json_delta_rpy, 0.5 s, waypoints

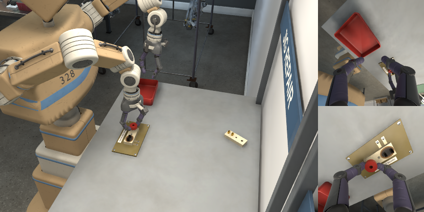R 355 -53 864, -1 0 -100, -56 -83 1, 23, tips 0 -20 145, 0 20 146. L 340 169 965, -11 -21 -97, 89 -45 0, 42, tips 0 34 145, 0 -25 145. Base. Camera 724 -867 1699, -24 73 -64, 95 31 0

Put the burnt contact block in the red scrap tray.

{"right": {"position": {"x": 0.7, "y": -0.4, "z": 0.2}, "rotation": {"roll": 0.1, "pitch": -0.3, "yaw": 62.7}, "grip": 0.06, "thumb": {"thumb_x": 0.0, "thumb_y": 19.1, "thumb_z": -8.0}, "index": {"index_x": 0.0, "index_y": -27.0, "index_z": -12.0}}, "left": {"position": {"x": 8.9, "y": -32.9, "z": -22.5}, "rotation": {"roll": -4.4, "pitch": 2.3, "yaw": 22.2}, "grip": 0.38, "thumb": {"thumb_x": 0.0, "thumb_y": 0.0, "thumb_z": 1.0}, "index": {"index_x": 0.0, "index_y": -7.8, "index_z": 1.7}}, "base": {"forward": 0.3, "left": 0.1, "turn_left": 0.0}}
